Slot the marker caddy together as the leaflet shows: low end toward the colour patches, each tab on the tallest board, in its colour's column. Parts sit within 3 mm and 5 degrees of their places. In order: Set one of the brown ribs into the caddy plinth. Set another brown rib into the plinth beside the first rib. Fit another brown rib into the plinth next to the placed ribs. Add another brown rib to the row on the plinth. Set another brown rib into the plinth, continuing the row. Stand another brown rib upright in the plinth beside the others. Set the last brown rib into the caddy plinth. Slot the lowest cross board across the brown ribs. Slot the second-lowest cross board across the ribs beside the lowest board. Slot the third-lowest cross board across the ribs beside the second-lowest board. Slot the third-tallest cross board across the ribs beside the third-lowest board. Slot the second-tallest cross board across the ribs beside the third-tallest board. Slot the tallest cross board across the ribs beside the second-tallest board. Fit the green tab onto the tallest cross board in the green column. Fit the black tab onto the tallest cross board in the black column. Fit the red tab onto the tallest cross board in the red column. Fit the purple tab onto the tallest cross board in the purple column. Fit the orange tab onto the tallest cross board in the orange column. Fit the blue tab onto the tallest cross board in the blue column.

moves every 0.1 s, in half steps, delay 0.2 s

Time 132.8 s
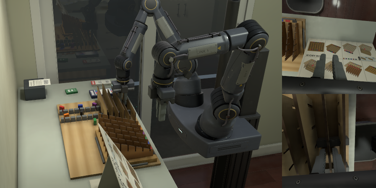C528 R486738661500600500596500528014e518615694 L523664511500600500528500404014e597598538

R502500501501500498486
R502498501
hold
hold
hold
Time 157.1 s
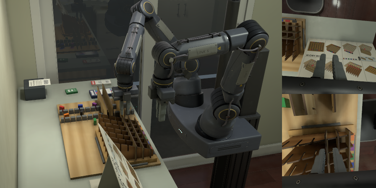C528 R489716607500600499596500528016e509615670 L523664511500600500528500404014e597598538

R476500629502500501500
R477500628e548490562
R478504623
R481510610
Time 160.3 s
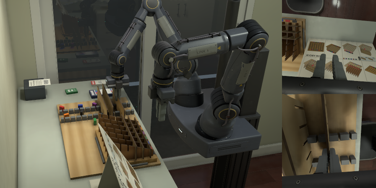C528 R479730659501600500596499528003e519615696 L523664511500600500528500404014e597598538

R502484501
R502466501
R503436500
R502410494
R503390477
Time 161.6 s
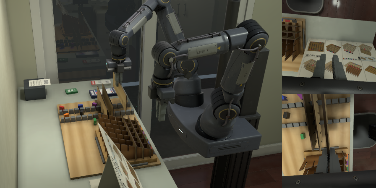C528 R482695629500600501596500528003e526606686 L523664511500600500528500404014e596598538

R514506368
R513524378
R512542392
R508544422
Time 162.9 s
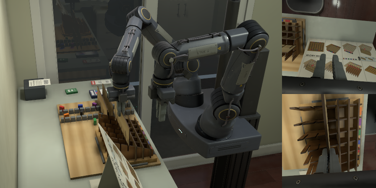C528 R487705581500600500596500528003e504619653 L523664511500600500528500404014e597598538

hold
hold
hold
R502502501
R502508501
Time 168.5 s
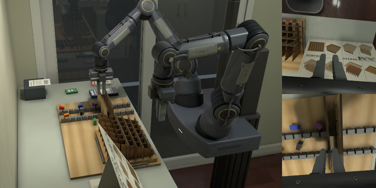C528 R459718653500600500596500528013e513619694 L523664511500600500528500404014e597598538

hold
R502506501
R503516500
R503530500e483518505
R503536500
R502532501
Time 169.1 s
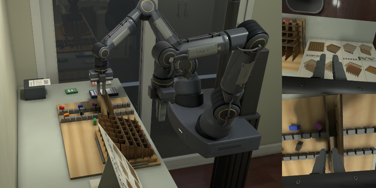C528 R459721653500600500596500528013e511621694 L523664511500600500528500404014e597598538

R502522501
hold
R503502500
hold
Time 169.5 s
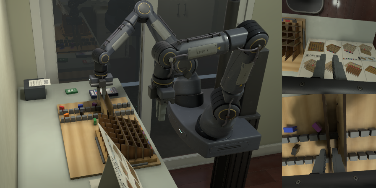C528 R459726653500600500596500528013e509623694 L523664511500600500528500404014e597598538

R503498500501500498487
hold
R502498501500500500500
hold
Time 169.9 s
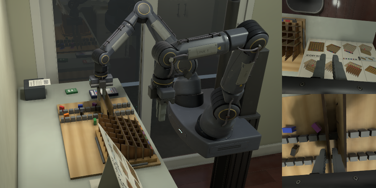C528 R459727653500600500596499528013e508623694 L523664511500600500528500404014e597598538

hold
hold
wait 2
R501486498
R501466498
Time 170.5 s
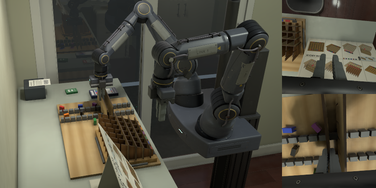C528 R459727653500600500596500528003e509623694 L523664511500600500528500404014e597598538

R502436501
R503410500
R506394487
R511396468
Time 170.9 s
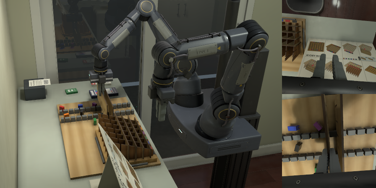C528 R459718653500600500596500528003e512620694 L523664511500600500528500404014e597598538

R516416438
R524442412
R529472393
R534488381e464508456
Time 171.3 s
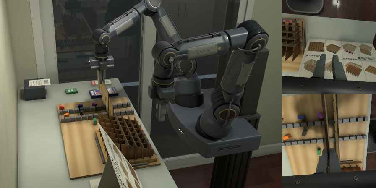C528 R461698644500600500596500528003e519613691 L523664511500600500528500404014e597598538

R535498379
R535500379
R535500377
R534498381
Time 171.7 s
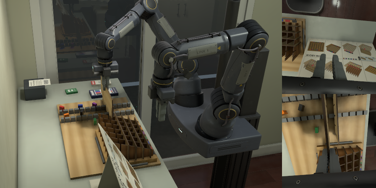C528 R469696616500600501596500528003e510614678 L523664511500600500528500404014e597598538

R533498378
R533498385
R530500401
R522502428
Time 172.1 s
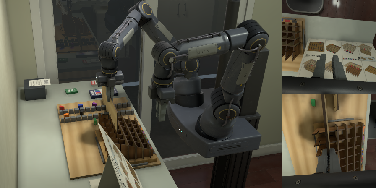C528 R475696593500600501596500528003e506617665 L523664511500600500528500404014e597598538

R512510459
R505516484
R502512497
hold
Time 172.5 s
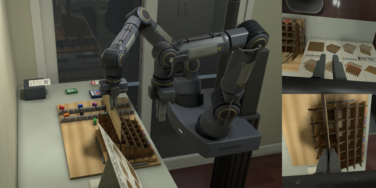C528 R479698580500600501596500528003e503620652 L523664511500600500528500404014e597598538

hold
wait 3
R501498506
hold
hold
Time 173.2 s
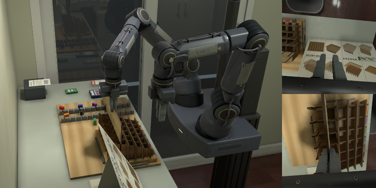C528 R479699579500600500596500528003e503621651 L523664511500600500528500404014e597598538

hold
R502504501
R502510501
R502524501e489514501
R500534503
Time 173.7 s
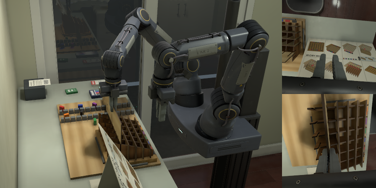C528 R479699580500600500596500528003e503621652 L523664511500600500528500404014e597598538

R500540503
R503542502
R503542502
R502542501
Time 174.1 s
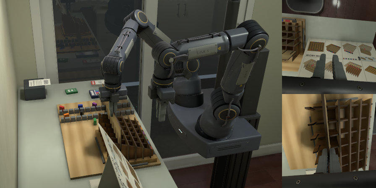C528 R479707580500600500596500528003e500624651 L523664511500600500528500404014e597598538

R500542503
R500538503
R503536502
R502530501
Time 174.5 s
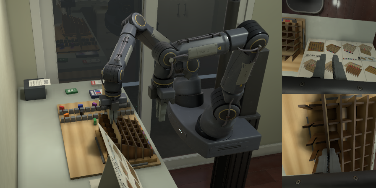C528 R479715580500600500596500528003e498627649 L523664511500600500528500404014e597598538

R502520501
R502512501500500500510
hold
hold
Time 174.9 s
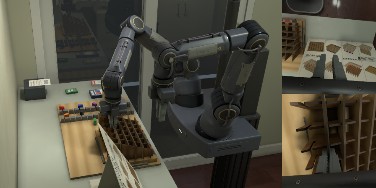C528 R479722580500600500596500528003e497629648 L523664511500600500528500404014e597598538

R500504503
hold
hold
R503498502
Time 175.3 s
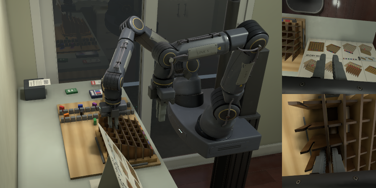C528 R479723580500600501596500528013e496630648 L523664511500600500528500404014e597598538

hold
R502498501
hold
R502490501
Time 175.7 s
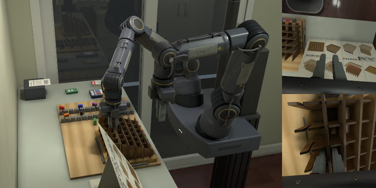C528 R479723580500600501596500528013e497629648 L523664511500600500528500404014e597598538

R502476501
R500456503
R502440504499500502503
R501444518
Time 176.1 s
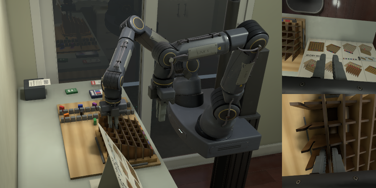C528 R479721580500600501596500528013e497629648 L523664511500600500528500404014e597598538

R497466539
R489486571
R483494599e510484580
R481496623
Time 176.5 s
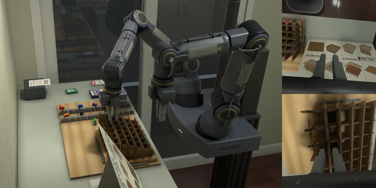C528 R478710585499600500596501528016e501622656 L523664511500600500528500404014e597598538

R480498630
R481498633
R479500635
R479500632
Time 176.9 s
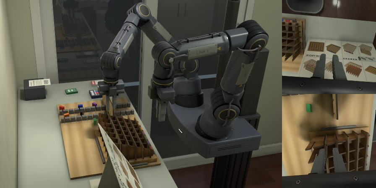C528 R473710610499600500596501528016e507617676 L523664511500600500528500404014e597598538

R479500632
R481504623
R482510619
R488518592e517504539
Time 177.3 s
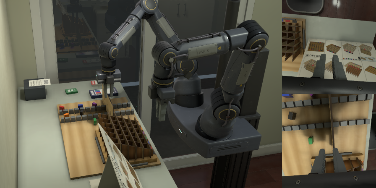C528 R469710634500600500596501528016e514615687 L523664511500600500528500404014e597598538

R493524561
R495522532
hold
R502500501500500500500
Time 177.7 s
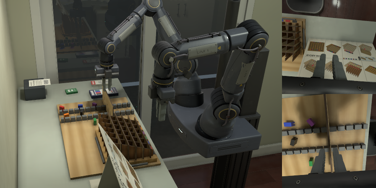C528 R466714655500600500596500528016e519615696 L523664511500600500528500404014e597598538

R503498500
hold
R502504501
R502510501
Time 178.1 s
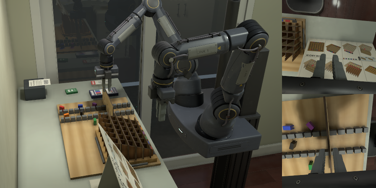C528 R466715655500600500596500529016e519615696 L523664511500600500528500404014e597598538

R503522500
R503534500
R503536500
R503528500
